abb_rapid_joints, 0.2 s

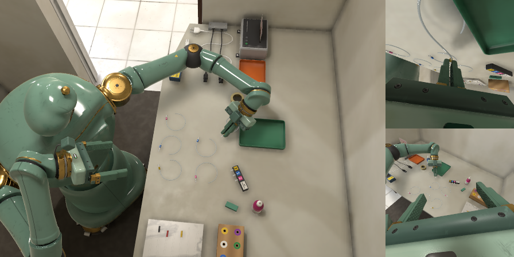R joints 110 4 -31 121 -147 121 -23, 401 59 392, 37 80 -47, 91 -23 34, 110. L joints 87 80 -70 76 -94 122 -143, 467 458 49, -13 -66 -74, 99 -16 -3, 5. Torso joints 158. Camera 804 -14 1254, -33 30 -90, 71 71 -3
T_ROB_R: MoveAbsJ [109.5,4.5,-30.8,121.1,-146.9,121.3,-22.7], vmax, fine, tool0;
T_ROB_R: g_MoveTo 110.0;
T_ROB_L: MoveAbsJ [86.8,80.3,-70.3,76.4,-94.2,122.3,-142.8], vmax, fine, tool0;
T_ROB_L: g_MoveTo 4.6;
Set_torso [158.5];

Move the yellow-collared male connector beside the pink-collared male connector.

T_ROB_L: MoveAbsJ [87.7,82.8,-66.8,82.1,-91.3,116.7,-126.5], vmax, fine, tool0;
T_ROB_L: g_MoveTo 0.0;
